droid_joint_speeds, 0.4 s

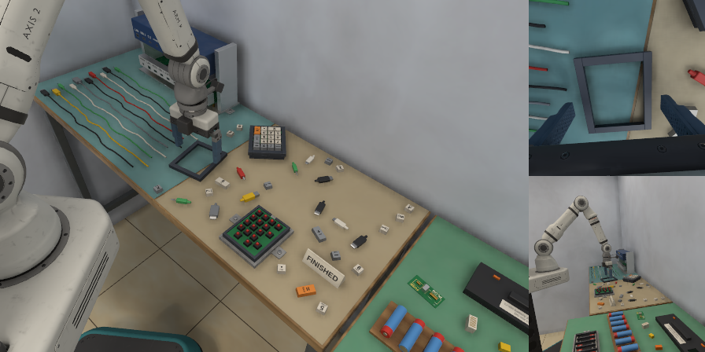R joints 27 40 121 1 20 -2, 455 -200 863, 0 1 -100, -43 -90 0, 110. Torso joints 566. Base. Camera -259 -408 1479, 72 3 -69, 9 -100 4

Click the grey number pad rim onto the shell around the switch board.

[-0.01, 0.14, -0.03, 0.00, -0.11, 0.00, 0.00, 0.000, 0.000, 0.000, 0.000]
